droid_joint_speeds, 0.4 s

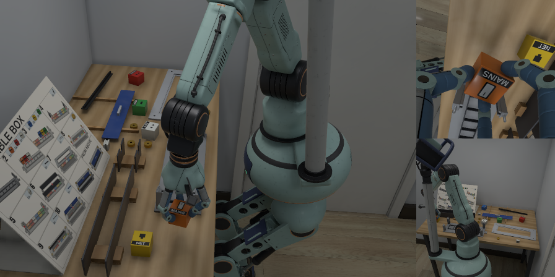R joints -59 21 109 -12 46 82, 225 394 910, 1 0 -100, 97 -25 1, 40, tips 0 -23 145, 27 14 147, -27 14 146. Torso joints 215. Base. Camera 179 1072 1620, 0 -80 -59, -100 -4 6

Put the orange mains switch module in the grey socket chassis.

[0.20, -0.23, 0.35, 0.00, -0.15, -1.80, 0.82, 0.000, 0.000, 0.000, -0.003, 0.004, 0.000, 0.003, 0.003, 0.000, 0.000, 0.000, 0.000, 0.000]
